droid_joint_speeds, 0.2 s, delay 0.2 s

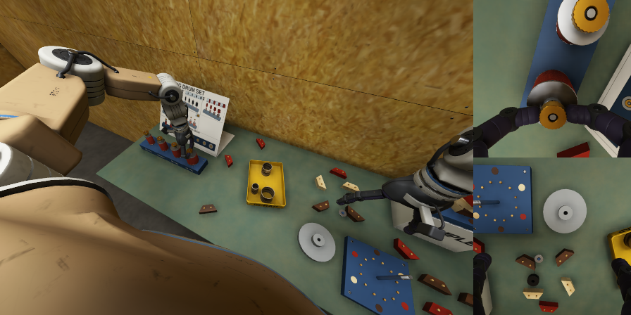R joints 108 28 -99 112 -84 14 84, 356 -201 262, 0 0 -100, 0 100 0, 126, tips 0 -74 146, 0 74 147. L joints 92 52 -120 82 -62 6 -38, 395 444 99, 0 0 -100, 93 36 -1, 20, tips 0 20 130, 0 -17 130. Torso joints 641. Base. Head 28 51. Camera 83 37 654, 55 29 -78, 47 -88 0

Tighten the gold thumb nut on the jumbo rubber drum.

[0.03, 0.00, 0.01, 0.00, -0.01, 0.03, 0.00, 0.00, 0.000, 0.000, 0.000, 0.000, 0.000, 0.000, 0.05, 0.01, -0.04, 0.03, 0.00, 0.00, -2.04, 0.96, 0.000, 0.000, 0.000, 0.000, 0.000, 0.000, -0.010, 0.000, 0.000, 0.00, 0.00, 0.00]
